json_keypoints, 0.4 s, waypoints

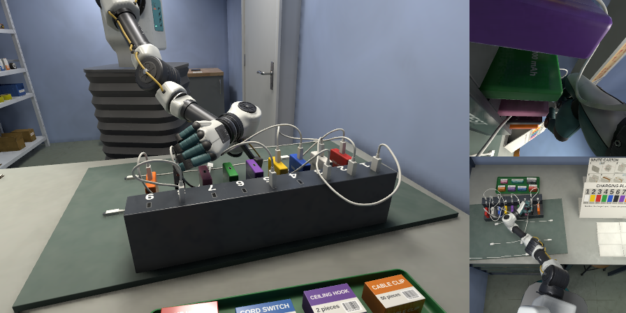R 326 -673 129, -81 -45 -37, 33 -88 34, 0, tips 11 38 104, 19 56 107, 7 45 63, -11 43 56, -22 42 51. Base. Camera 509 -1110 347, -13 91 -39, 99 13 -2
{"arm": {"points": [423.6, -619.5, 173.8, 322.7, -664.6, 126.0, 329.3, -682.2, 132.9], "thumb": [11.0, 37.8, 103.7], "index": [18.8, 55.8, 106.8], "middle": [6.5, 45.4, 62.8], "ring": [-10.6, 42.7, 55.9], "little": [-22.0, 42.2, 50.8]}, "base": [0.0, 0.0, 0.000]}

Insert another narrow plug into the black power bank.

{"arm": {"points": [422.8, -617.8, 170.2, 321.2, -662.8, 124.0, 328.0, -680.4, 130.5], "thumb": [18.3, 39.8, 102.8], "index": [19.7, 53.9, 104.0], "middle": [6.5, 43.4, 69.8], "ring": [-10.6, 41.7, 58.9], "little": [-21.0, 40.2, 55.8]}, "base": [0.2, 0.0, 0.000]}
